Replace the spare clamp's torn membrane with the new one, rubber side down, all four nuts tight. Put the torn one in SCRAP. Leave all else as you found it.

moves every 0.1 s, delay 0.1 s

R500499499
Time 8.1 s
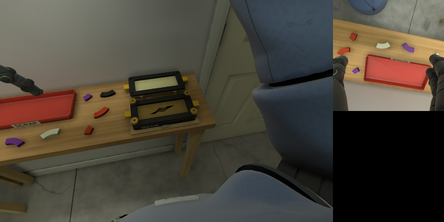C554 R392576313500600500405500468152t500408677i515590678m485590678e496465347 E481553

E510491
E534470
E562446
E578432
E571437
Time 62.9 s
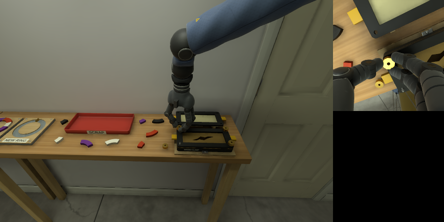C535 R513618386500600500595500468013t500479676i515514678m485513677e593473334 E502535

R499499498500449500500e487488494
R499499498500449500500
R499499498500449500500e485488494
R499499498500449501500
R499499498500448501500i500488495m500491496e484488494
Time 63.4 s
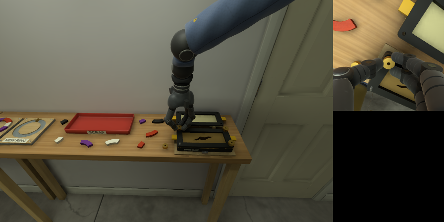C535 R513617386500600500576500565013t500479675i515515678m485513677e586466330 E502535

R499499498500448501500
R498499498500452500500
R499499498500470500500
hold
hold
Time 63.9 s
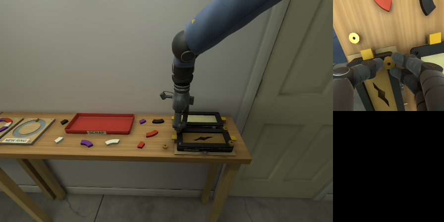C535 R513618386500600500529500596013t500479675i515515678m485514677e581461327 E502535

hold
Rt500506498i500494498m500495499
Rt500501500i500499500m500500501e506507505
R498498498t500498500i500501500m500502500e510511507
R499499499500503500500t500497500i500502500m500502499e514515509
R499499499500521500500t500496500i500503499m500503499e520520513
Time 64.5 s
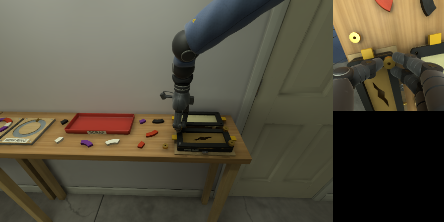C535 R513617386500600500530500595016t500478676i515517679m485516678e584464329 E502535

R499499499500541499500t500495500i500508499m500508499
R499499499500550499500i500508499m500507500
R498499499500551499500t500500501i500506500
R498499499500551500500i500502501e513517509
R498499500500551500500m500501501
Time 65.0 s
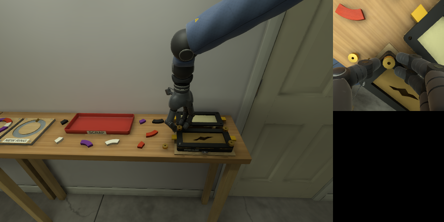C535 R513617386500600500588500547028t500473676i515525678m485523677e594473334 E502535

R499499500500551499500i500499500
R499498500500551499500e510515508
R499499499500551499500
R499499499500550499500
R499499499500549499500e509515507
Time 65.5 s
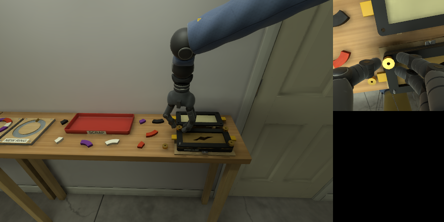C535 R513617386500600500590500456027t500474677i515524678m485524678e599481338 E502535

R500499499500549499500
R499499499500548499500
R499499499500548500500e508514506
R499499499500549499500
R499499499500549499500
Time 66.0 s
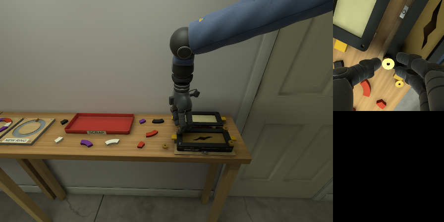C535 R513617386500600500521500402027t500474677i515524678m485524678e604487340 E502535

R499499499500549499500e508515506
R499498499500549499500
R499499499500548499500e506513505
R499499499501548499500
R499499499501549500500e507513504
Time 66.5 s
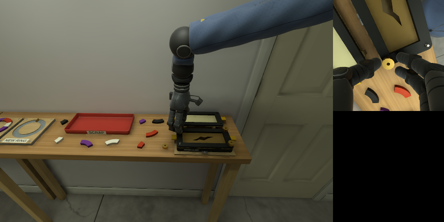C535 R513617386500600500436500423027t500474677i515524678m485524678e607494343 E502535

R499499499500549500500
R499499499500549500500
R499499499500549499500e504513505
R499499499500549499500
R499498499500548499500e504511504
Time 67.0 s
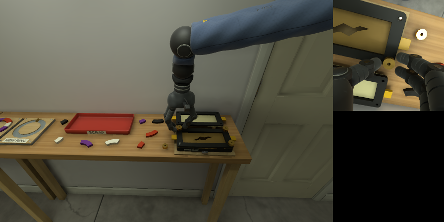C535 R513617386500600500400500504027t500474677i515524678m485524678e610500345 E502535

R499499498500548500500
R499499499500549500500e505512503
R499499499500549500500
R498499499500538500500
R499499499500519499500
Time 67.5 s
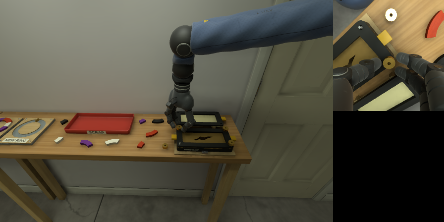C535 R513617386500600500440500580027t500474677i515524678m485524678e612506347 E502535

hold
hold
hold
R499499499t500505500i500495500m500495500e500495498
R499500499500500501500e499492497
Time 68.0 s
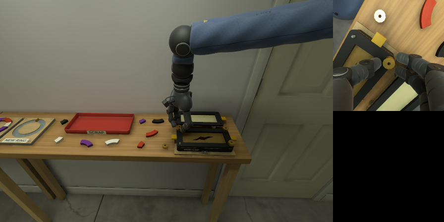C535 R513617386501600500448500585027t500475677i515524678m485524678e611505347 E502535

Rt500506500i500495500m500494500e500495498
Rt500500499i500495500m500494500
Rt500499500i500495500m500494500
Ri500495500m500494500
Rt500501500i500499500m500499500
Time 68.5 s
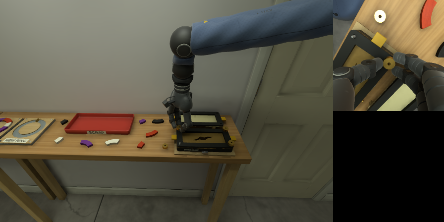C535 R513618386500600500448500585017t500477677i515517678m485516679e611503346 E502535

Rt500508497i500497498m500496498
Rt500514495i500493497m500492496
R499499499500497500500t500517494i500489496m500488495e499498499
R499498499500481500500t500510496i500493497m500492497e496489496
R499498499500464500500t500510496i500493497
R498498499500456500500t500511495i500492497m500491496e495488497
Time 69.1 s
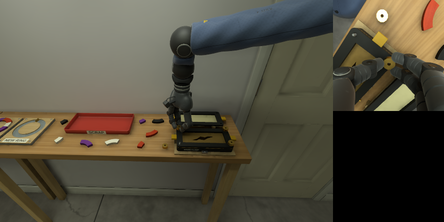C535 R513617386500600500433500574012t500480676i515515677m485515678e610500345 E502535

R499498499501453500500t500513495i500492497m500490496
R498498499501451501500t500514495m500489496e496489496
R499498499500451501500i500492497
R498498499500451500500
R498498499500453500500
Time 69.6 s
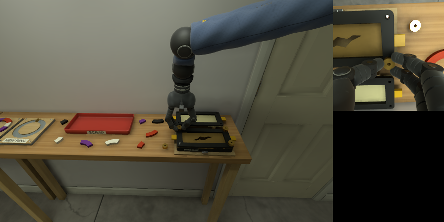C535 R513618386500600500400500495011t500480676i515514677m485514678e607494343 E502535

R498498499500454500500
R498498499500454500500
R498498498500453500500
R498498498500452501500e496491496
R498499498500451501500
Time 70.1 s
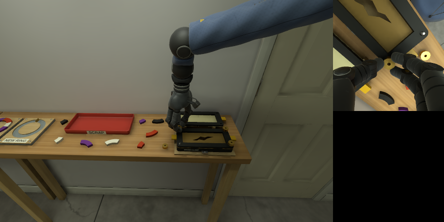C535 R513618386500600500439500421011t500480676i515514677m485514678e604489341 E502535

R499498498500451501500
R498498498500451500500e493489496
R498499498501451500500
R498499498501451501500e492487495
R499499498500451501500
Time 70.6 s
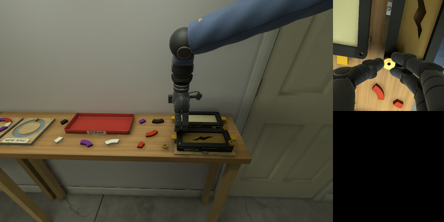C535 R513618387500600500526500403011t500480676i515514677m485514678e601482338 E502535

R499499498500451500500
R499498498500450500500e490488494
R499499497500449500500
R499499498500449501500e489487494
R499499498500449501500
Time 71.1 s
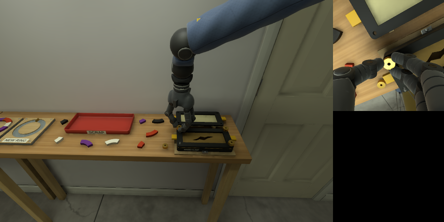C535 R513617386500600500596500471011t500480676i515514677m485514678e595474335 E502535

R500499498500449501500
R499499498500449500500
R499499498500449500500e486487494
R500499498500449501500
R500499498500449501500e486488493
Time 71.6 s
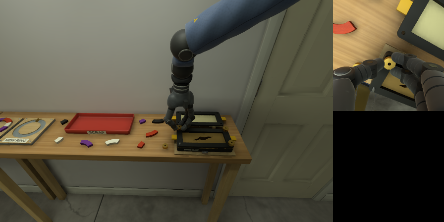C535 R513617386500600500585500553011t500481676i515515677m485514678e588467331 E502535

R500499499500449501500
R499499499501455501500
R499499499501474500500
R499499499500491500500
hold
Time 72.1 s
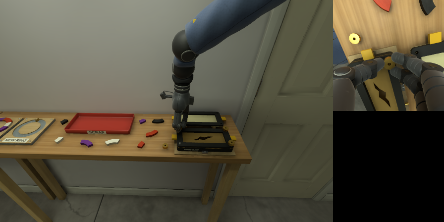C535 R513617386500600500529500596011t500481676i515515677m485514678e583463328 E502535

Ri500492497
Rt500507497i500496499m500494498
R499498499t500502500i500499500m500499500e503504504
Rt500499500i500501500m500501500e506507505
Rt500498500i500502500m500502500
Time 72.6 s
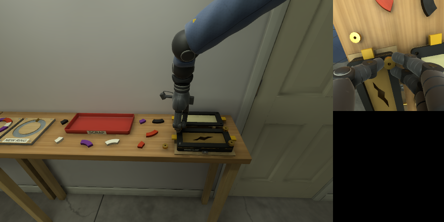C535 R513617386500600500529500596014t500480677i515516678m485515678e584464329 E502535

R499499499500506500500t500497499i500503499m500503499e510511507
R499498499500525499500t500495500i500506500m500507500e522522514
R499499499500543499500t500495500i500508500m500509500
R499499500500550499500t500497500i500508501m500508500
R498499499500551499500t500499500i500504501m500504500
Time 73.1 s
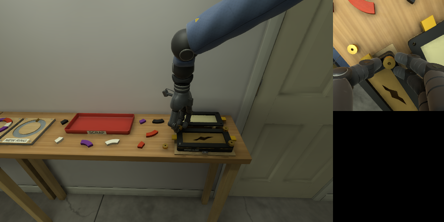C535 R513617386500600500579500561029t500474676i515525678m485525678e593472333 E502535

R498499499500551500500m500501500e512516508
R499499499500551500500i500499500m500499500
R499498499500551499500i500499500
R499499499500550499500
R499499500500549499500e508515507
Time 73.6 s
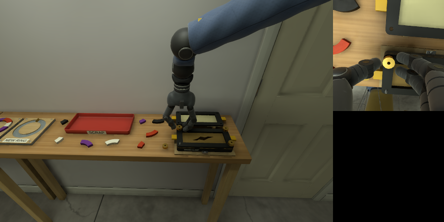C535 R513617386500600500598500480029t500474676i515525678m485525678e599480337 E502535

R499499499500549499500
R499498499500548499500e508514506
R499499499500548499500
R499500499500549500500e508514506
R499499499500549500500
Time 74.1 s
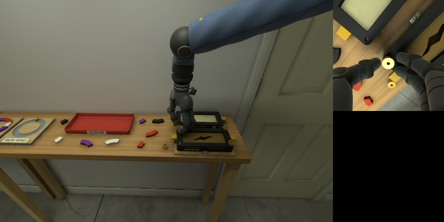C535 R513617386500600500545500411028t500474676i515525678m485525678e604486340 E502535

R500499499500549499500
R500499499500549499500e506515507
R499499499500549499500
R498499499500548500500e506514505
R499499499500549500500
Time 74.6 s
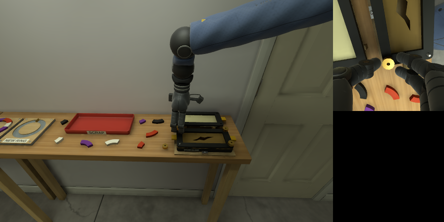C535 R513617386500600500449500414028t500474676i515525678m485525678e607493343 E502535

R499499499500549499500e505513505
R500499499499548499500
R498498499500548500500e503513505
R499499499500549500500
R499499499500549499500e504512504
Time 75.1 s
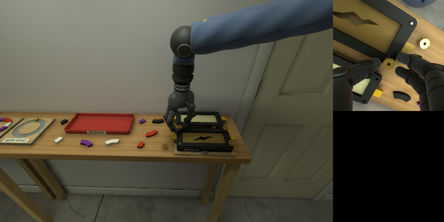C535 R513617386500600500401500487028t500474676i515525678m485525678e610500345 E502535

R500499499500549499500
R498499499500549500500e504512504
R499499499500547500500
R499499499500531500500
R499499499
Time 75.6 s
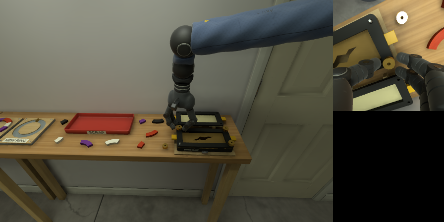C535 R513617386500600500417500555028t500474676i515525678m485525678e612505346 E502535

hold
hold
R499499499500500499500t500503500i500497500m500497500e497495499
R499500499t500504500i500495500m500495500e495491498
Rt500504500i500495500m500495500e497494499
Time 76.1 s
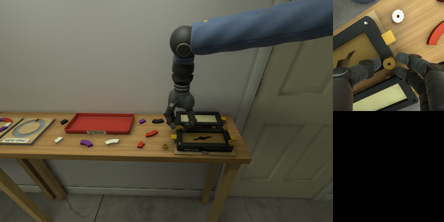C535 R513617386500600500418500557024t500476676i515522678m485523678e610503346 E502535

Rt500504500i500495500m500495500
Rt500499500i500495500m500495500
Rt500499500i500495500m500495500
Ri500495500m500495500
Ri500499500m500499500
Rt500506498i500496498m500496498
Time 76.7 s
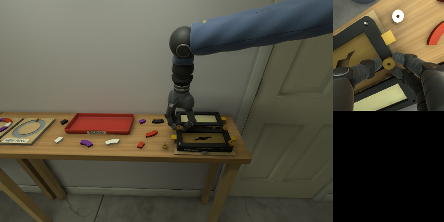C535 R513618386500600500418500557017t500476677i515516679m485516679e610502346 E502535

R499499499500497500500t500512496i500492496m500492496e499498499
R499499499500481500500t500516494i500488495m500488495e496489496
R499498499500464500500
R499498499500455500500e495488496
R499498499500452500500i500488496
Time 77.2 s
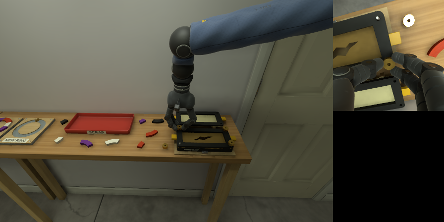C535 R513618386500600500401500516013t500479676i515515678m485515677e608497344 E502535

R499498499500452500500e495488496
R499498499500454501500
R499498499500455501500e500498499
R499498499500454500500
R499498499500453500500
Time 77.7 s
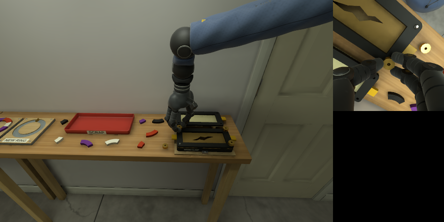C535 R513618386500600500424500435013t500479676i515515678m485515677e606493342 E502535

R498498498500452500500
R498498498500450500500e494489496
R499498499500449500500
R499498498500449501500e493488495
R499498498500450501500
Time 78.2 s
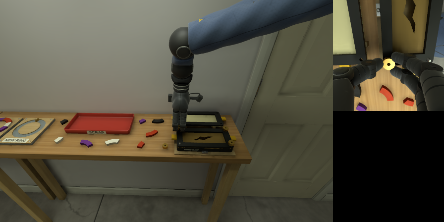C535 R513617386500600500506500400013t500479676i515515678m485514677e603486340 E502535

R499498498500450501500e492488495
R499498498500449500500
R498498498500450500500
R499498498500450501500e492488495
R499498498500449501500
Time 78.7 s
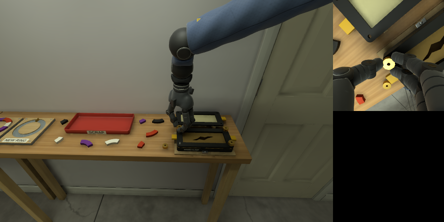C535 R513617386501600500584499445013t500479676i515515678m485514677e598479337 E502535

R499499498500449501500
R499498498500450501500e489488494
R499498498500450501500
R499499498500449500500
R499499498500449500500e487488495
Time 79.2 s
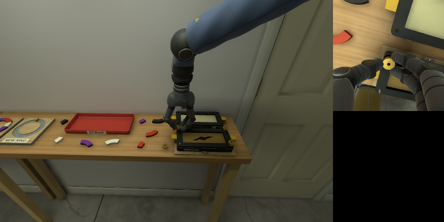C535 R513617386501600500593500536013t500479676i515515678m485514677e592471333 E502535

R499499498500450501500
R499498498500450501500e487488494
R499499498500452501500
R499499499500468500500
hold
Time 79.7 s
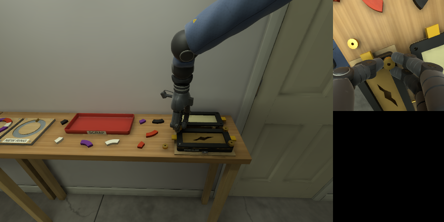C535 R513618386500600500537500593013t500479676i515515678m485514677e585465330 E502535

hold
hold
R499495498i500489495m500491497
R499491498500500500500t500512495m500492497e508504501
R498488498t500512496i500490496e512506502
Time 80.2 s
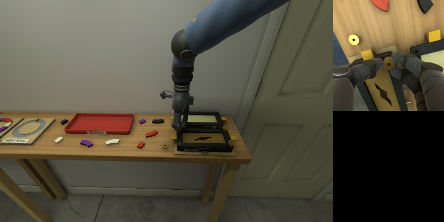C535 R513616386500600500535500594013t500479676i515515678m485514678e587465329 E502535

R499488499500503500500t500511496i500491496m500493497e515510504
R496489501500521500500e528530516
R495491501500540499500e531540522
R494494502500548499500e518531518
R491496501500549499500i500491497m500493498e505519512
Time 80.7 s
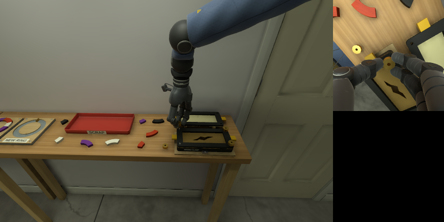C535 R511611387500600500575500567013t500479676i515515678m485514677e598477335 E502535

R489497500500549499500e501515511
R489498501500548499500e500515511
R490499502500548500500e500516511
R491499501500548500500e501516510
R491499501500549499500e500516510
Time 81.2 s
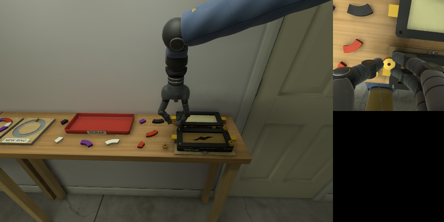C535 R507611388500600499598500483013t500479676i515515678m485515678e599484340 E502535

R490499501501548499500e498515510
R490499501500547499500e496511508
R491498501500546499500e495506506
R490499501500545499500e496508507
R490500501501546500500e497513509
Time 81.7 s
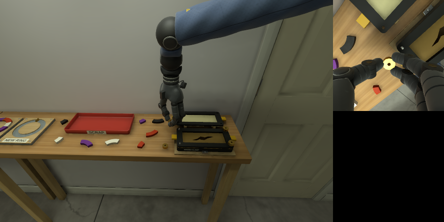C535 R502611389500600500543499410013t500479676i515515678m485515678e596489344 E502535

R491501501500547499500e499515509
R492501501500548499500e498516509
R492504501500548499500e499518510
R494509500501541500500e500519510
R497520499500522500500e500520510
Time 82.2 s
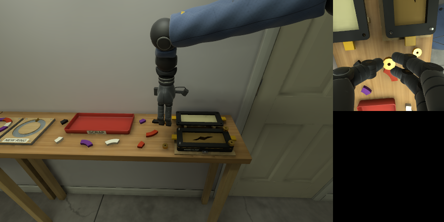C535 R498614390500600500468500405013t500479676i515515678m485515678e596497349 E502535

R499529499500507500500
R499533499t500510496
R499529499
R499519498
R499508498
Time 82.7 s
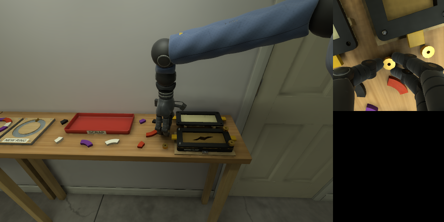C535 R498629389500600500462500407013t500479676i515515678m485515678e595507353 E502535

hold
hold
hold
R500500500t500508497i500492497m500494497
Rt500503499i500497499m500497499
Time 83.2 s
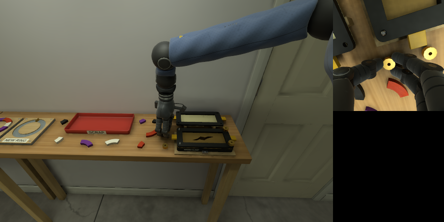C535 R498629390500600500462500407013t500479676i515515678m485515678e595507354 E502535

Rt500499500i500501500m500501500
R499498499t500498500i500502500m500502500
R499491499t500497500i500503500m500503500
R499483499t500496500i500504500m500504500
R499475499t500492500i500511500m500511500e500485494
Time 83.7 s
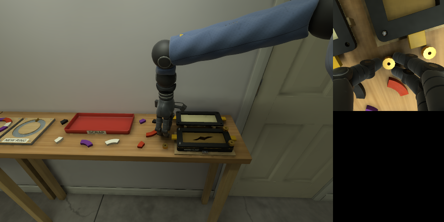C535 R498626389500600500462500407020t500476676i515518678m485518678e596505352 E502535

R499471499t500495500i500509500
R498469499t500498500i500507500e498478490
R500472499500504500500e495471486
R510478498500521499500e506480488
R523486497500540499500t500500501e523499492
